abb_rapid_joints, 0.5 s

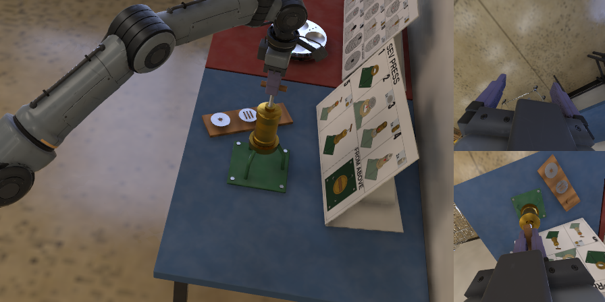R joints -1 125 -78 50 -33 75 24, 59 -885 277, 0 1 -100, 66 -75 -1, 13. L joints 146 8 -113 104 -61 50 -172, 393 -6 325, 0 0 -100, 0 -100 0, 94. Torso joints 380. Base. Camera -777 -72 1277, 53 -44 -73, -57 -82 9
T_ROB_R: MoveAbsJ [-1.4,125.4,-78.0,49.5,-33.0,74.5,23.9], vmax, fine, tool0;
T_ROB_R: g_MoveTo 13.2;
T_ROB_L: MoveAbsJ [145.7,7.6,-113.2,103.5,-61.2,50.2,-172.4], vmax, fine, tool0;
T_ROB_L: g_MoveTo 94.0;
Set_torso [380.4];
Set_base [0.0,0.0,0.0];

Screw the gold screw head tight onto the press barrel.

T_ROB_R: MoveAbsJ [-6.5,118.8,-70.1,36.4,-57.7,76.8,63.8], vmax, fine, tool0;
T_ROB_R: g_MoveTo 1.5;
T_ROB_L: MoveAbsJ [145.7,7.6,-113.1,103.5,-61.2,50.2,-172.3], vmax, fine, tool0;
Set_base [-0.1,0.0,0.0];
